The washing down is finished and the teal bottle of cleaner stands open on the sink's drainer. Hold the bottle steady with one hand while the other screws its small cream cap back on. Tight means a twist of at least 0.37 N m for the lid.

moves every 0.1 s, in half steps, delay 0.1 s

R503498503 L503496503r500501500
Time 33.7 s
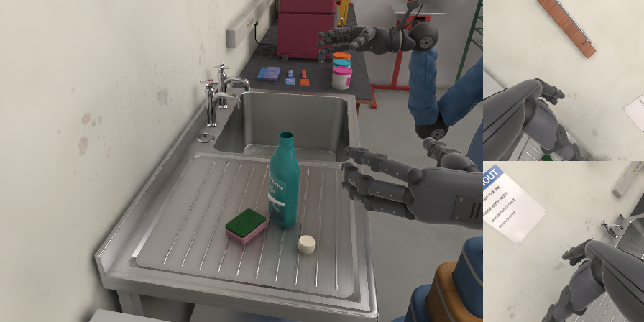C532 R562567500414510450451508587096t517487622i529606624m506607625r482607621e644634512 L551565356469509595595498531096t517513622i529394624m506393625r482393621e637621333

R502498502t500503501i500498501m500499500r500499500 L503498503498500500500t500495502i499506501m500506500r501506500
R502498500500498500500t500509503i500495502m500497501e499498516 L503500505494502501500t500489502i499511501m500512500r501512500
R497500497502496500500t500504501i500498501m500499500e500496531 L499508512486504499500i499512501m500512500r501512500
R491504496504492499500t500498500i500501500e500494537 L498518520478506497500t500489500i499512500m500512500r501512500
R482510490507484497500e500490547 L497534532470506498500t500490500i499512500m500512500r501512500
R471518483509478496500e499488553 L495550544466508497500t500490500i500504500m500510500r500505500
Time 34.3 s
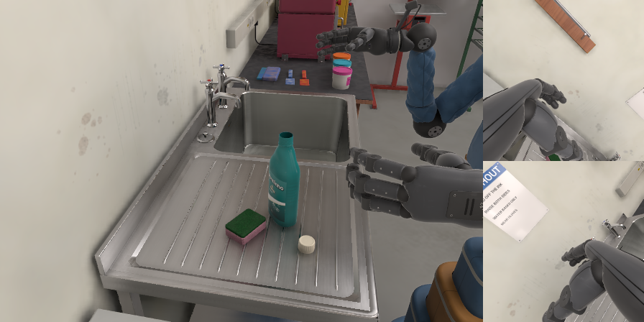C532 R561568499416512447447506585096t517491623i529604624m506606625r482606621e644632520 L550569359473521594596500528073t517499624i527411625m506409625r483409621e637619331

R461526479511474496500e499488545 L492564556466508497500t500496500i500504500m500505500r500505500
R453532473513470497500e498486538 L493572562466508499500t500497500i500503500m500502500
R446540468513468497500 L492574564464508498500t500497500m500501500
R442548467515466495500 L492576564464508496500t500496500m500502500
R440558466515466495500 L492578564466508497500t501483498i499509499m500506499r500501500
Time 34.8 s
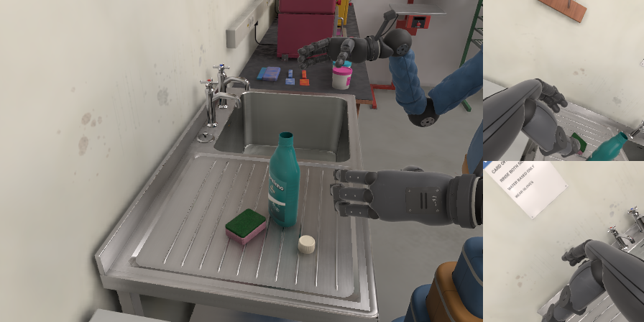C532 R548578490434522428426500568096t517489622i529603624m506606625r482606621e643628530 L548589374481552583598506519058t517491624i527417625m506416625r484416621e638620331

R440564466515468495500 L490578563466510497500t500498500i500502500m500501500
R442568467515468495500 L490576565466510497500t499504500i500498500m500498500
R445570470515466495500 L490576565464508496500
R450570475513466495500 L492578566464508498500t500504500
R455568480513468497500 L492578564466508499500
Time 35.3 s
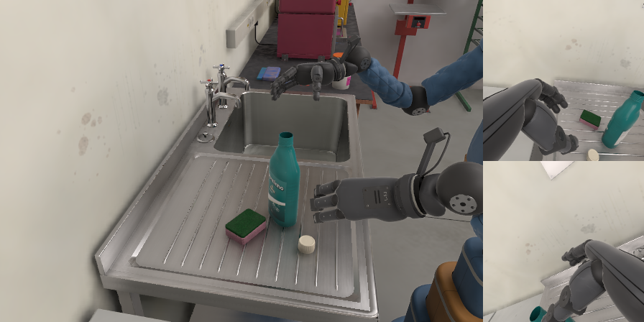C532 R531600480464537414407496538096t517489622i529603624m506606625r482606621e636620537 L545615393490579560599507507055t517489624i527418625m506417624r484417621e633621336

R465564484515468497500 L492578564466508497500
R473558490517468496500 L492578566466508497500
R480550496515468495500 L492578566466508497500
R488542499515468495500 L492578566466508499500
R496534501515470497500 L493574562466508499500
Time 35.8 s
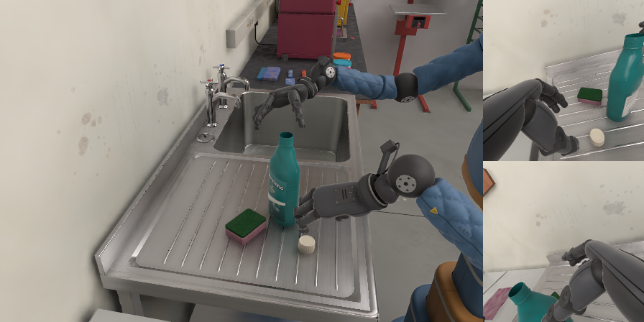C532 R524615478489549413401497511096t517489622i529603624m506606625r482606621e626610536 L542635408496594535600505499056t517489624i527418625m506417624r484417621e626624348

R502524502513472497500 L494568558464508496500
R503518503511478496500 L494556548466508497500
R503510503509484498500 L496542538470508498500
R504504501504490499500 L499526524476506499500
R504498501502494500500 L501510513485504501500
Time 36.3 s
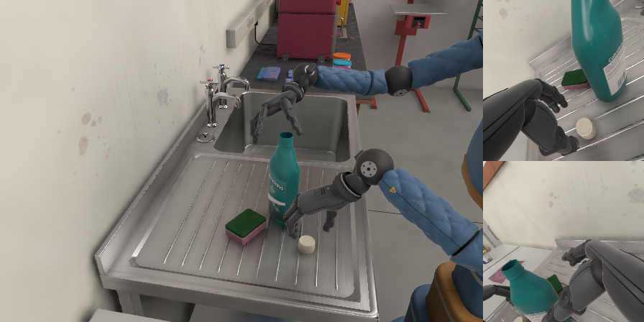C532 R525621479509557418401500489096t517489622i529603624m506606625r482606621e621605532 L540652420500600505599500490056t517489624i527418625m506417624r484417621e618623362

R504498499 L503500503494502501500
hold
R504498499
hold
hold
hold
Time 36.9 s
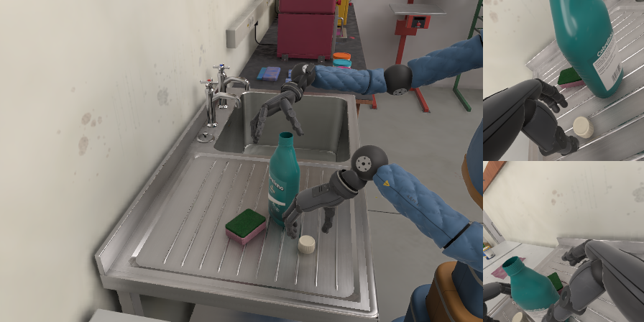C532 R525621479510557419401500487096t517489622i529603624m506606625r482606621e620604532 L540653421500600500599500489056t517489624i527418625m506417624r484417621e618623363

hold
R504494499 L504496499
R506494499
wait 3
R501500494t500504501i500496500m500495500r500495500 L500500500
R501504488 L498506502
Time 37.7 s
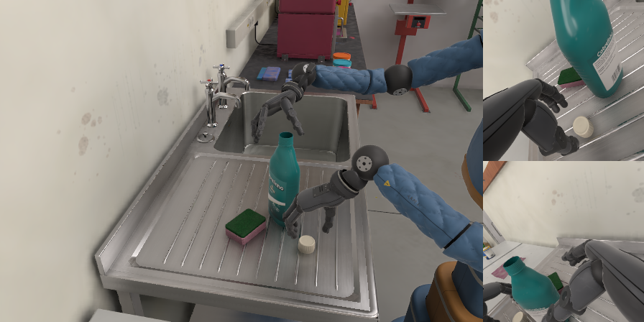C532 R525621479510557419401500488096t517490623i529602625m506605625r482604621e621605532 L540653421500600500599500489056t517489624i527418625m506417624r484417621e618623362

R502518470t500505501i500497500m500495500r500495500 L499516504
R506532452t500505500i500500499m500495500r500495500 L503526505
R512542437t500503500i500502498 L505536507
R513546429t500504500m500495500r500495500 L504542509t500497500i500503500m500503500r500503500
R513544429t500505500m500495500r500495500 L504540509t500495500i500505500m500505500r500505500
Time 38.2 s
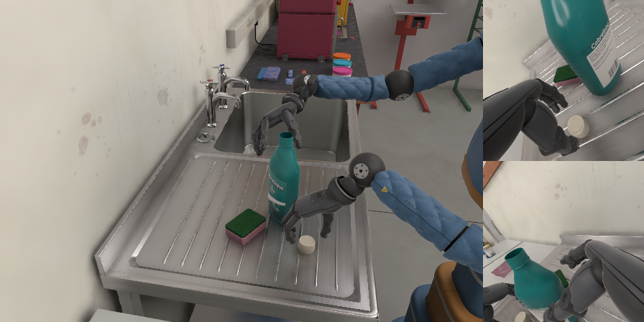C532 R526630467510557419401500487084t517496624i528596626m506597625r483597621e621610525 L540660422500600500599500489056t517489624i527418625m506417624r484417621e620625365

R512540437t500505500i500498499m500495500r500495500 L503530507t500495500m500505500r500505500
R508528455t500505500i500495500m500495500r500495500 L503518505t500496500i500505500m500505500r500505500
R506516475t500505500i500495500m500495500r500495500 L502508502t500496500i500505500m500505500r500505500
R504506491t500505500i500495500m500495500r500495500 Lt500496500i500505500m500505500r500505500
Rt500505500i500495500m500495500r500495500 Lt500496500i500505500m500505500r500505500
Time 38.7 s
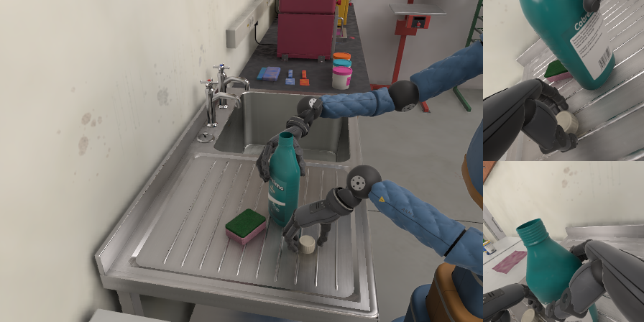C532 R528638455510557419401500487070t517504624i528592625m506589625r484589621e621613519 L540667424500600500599500489041t517483624i526426625m506425624r485425621e621626366

R504496499t499505500i500495500m500495500r500501500 Lt500496500i500505500m500505500r500505500
Rt499504500i500495500m500501500r500501500 Lt500496500i500505500m500505500r500505500
Rt500504500i500495500 Lt499500500i500502500m500499500r500505500
Rt500499500i500495500m500501500 Lt501487498i500506499m500503499r500504500
Rt501511500i500494500m500495500r500498500 Lt502474493i499512496m500506497
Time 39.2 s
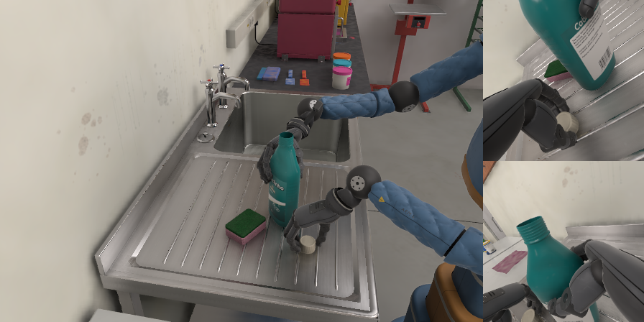C532 R528638454510557419401500488062t517509624i527586625m506589625r484589621e622613519 L540667424500600500599500489035t517480624i526430625m506428625r486433621e621626366

Rt501524497i499487499m500491499r500496500 Lt503470491i499515495m500509497
Rt503535493i499481498m500489498r500495500 Lt502478494i499512497m500508498
Ri499481498r500495500 Lt503478494i499514496m500511497r500502500
Rt503534492i498478497m500487498r500494500
hold
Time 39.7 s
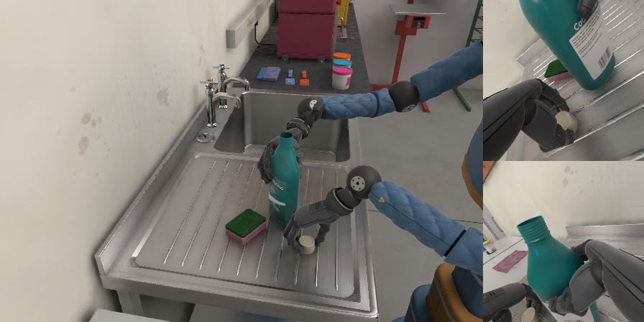C532 R528638454510557419401500487056t517513624i527584625m506586624r484588621e622613519 L540667424500600500599500489031t517477623i526431624m506428625r486436621e621626366

hold
hold
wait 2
R503496503
L503496503
hold
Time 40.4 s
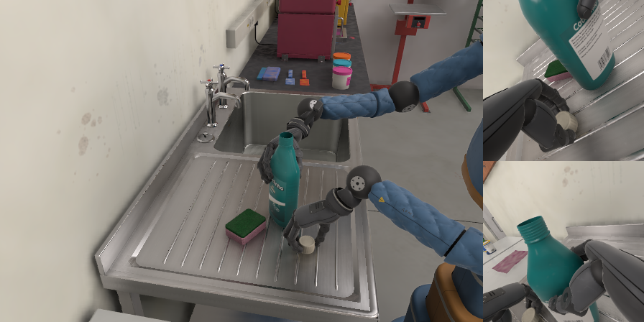C532 R528638454510557419401500487056t517513624i527584625m506586624r484587621e622613519 L540667424500600500599500489031t517477623i526431624m506428625r486436621e621626366

hold
hold
R503492503 L502488500
R503488503 L502476500
R503480503 L502446498
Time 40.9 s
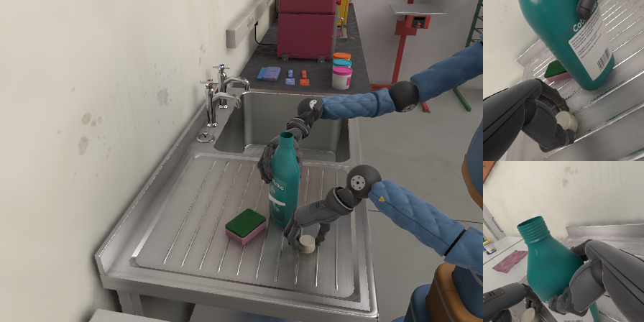C532 R528638455510557419401500487056t516513624i527584625m506586624r484587621e622613519 L540665424500600500599500489031t517477623i526431624m506428625r486436621e620626366

R506472501500500500500 L502418498500498500500
R512470501 L502398500500488500500
R522478503i499481498m500489499e508502522 L504392501498478500500t504476493i499515496
R533484507 L504388501500470500500t504473491i499517495m500512496
R537488510 L503388503500466500500t504470490i498519495m500513496e455460537
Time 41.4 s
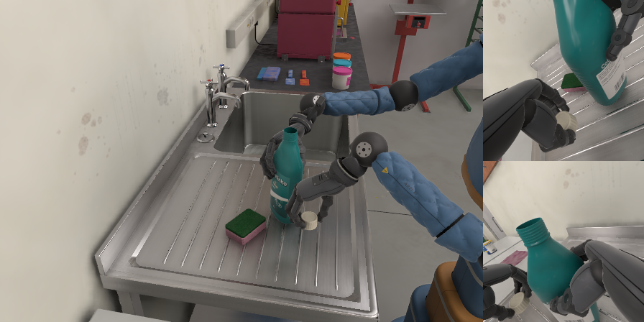C532 R531635455510558419401501488056t514512624i527583625m506586625r484588621e624614525 L540642424500600500600500500031t517477623i526431624m506428625r486436621e613620369

R531496507 L503388503500464500500t504468489i498520494e446442531
R520504504t507534492 L503392503500464498500e440426522
R510504500 L502406500500468498500e446424515
R504504501 L501422504498472500500e450418505
R502504500 L502428511498476500500e445386482
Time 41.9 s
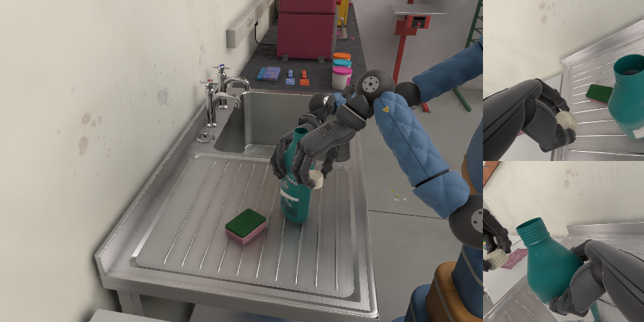C532 R536637456510558419401500488056t515512624i527583625m506586625r484587621e628617527 L540614424500600500595499532031t517477623i526431625m506428625r486436621e599602374

R504502501 L498424528500472500500e443350490
R504498501 L496420548500466500500e455338527
R504498501 L495438572500462500500e475370577
L491466590502460500500e495408609
L490488592502462500500e508430624
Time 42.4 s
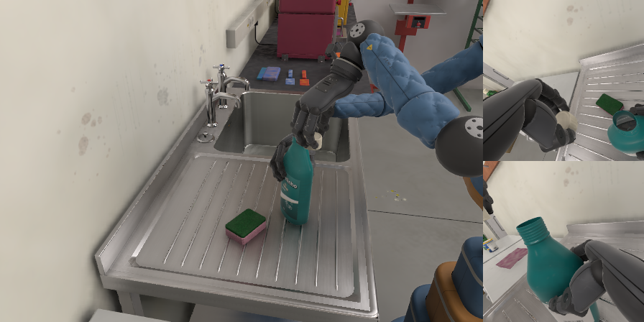C532 R536638456510557419401500488056t516512624i527583625m506586625r484587621e628617527 L538597438501600499581500559031t517477623i526431625m506428625r486436621e590567386

L490494582500464500500e524446628
L496498558500466500500e531462613
L499502533502468502500e531480584
L502510511502476502500e522494552
L504516501502486502500e511500525
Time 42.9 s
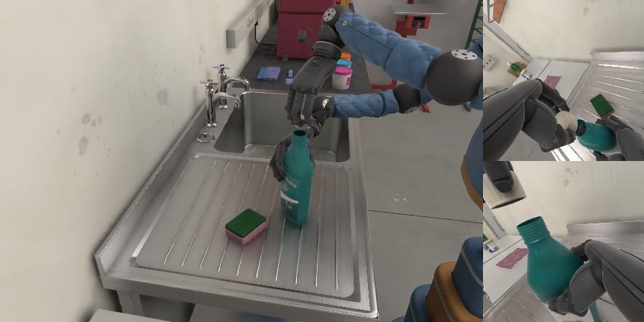C532 R536638457510557419401500487056t517512624i527583625m506586625r484587621e628617527 L536597455501600500557500582031t517477623i526431625m506428625r486436621e596558411

L503514497e504502509
Re497502497 L503506497e503498507
L503502495500500500500
hold
L503494497
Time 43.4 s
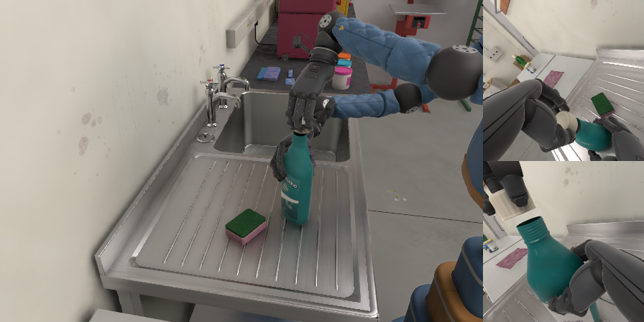C532 R536638457510557419401500487056t517512624i527583625m506585625r484587621e628617527 L536601455500600500554500584031t517477623i526431625m506428625r486436621e596557412

hold
hold
hold
hold
L505498495
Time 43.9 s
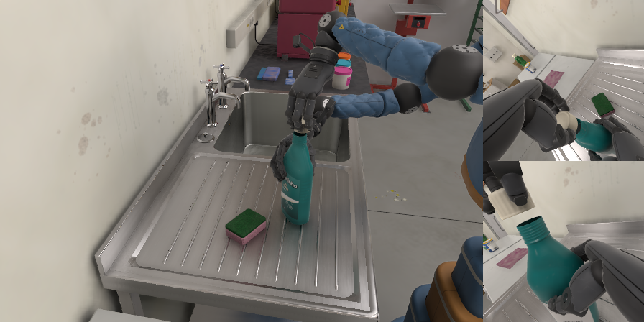C532 R536638457510557419401500487056t517512624i527583625m506585625r484587621e628617527 L536600455500600500554500584031t517477623i526431625m506428625r486436621e596557412

L506498493
hold
hold
hold
L502502500498500500500t504470490i498519494
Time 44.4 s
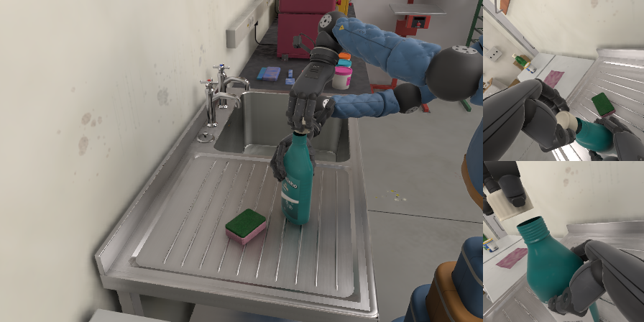C532 R536638457510557419401500487056t517512624i527583625m506585625r484587621e628617527 L536600454500600500554500584031t517477623i526431625m506428625r486436621e596557411

L499506504496500499500t504472491i499518495
L497506505
L497504503t503474492i499517495m500512496
L500502500i499516495
hold
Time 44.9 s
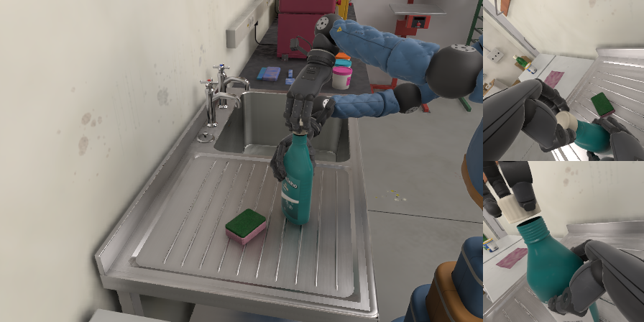C532 R536638457510557419401500487056t517512624i527583625m506585625r484587621e628617527 L535602456501600498554501584031t517477623i526431625m506428625r486436621e598558416

Lt503475492
hold
hold
hold
L505498495502500502500
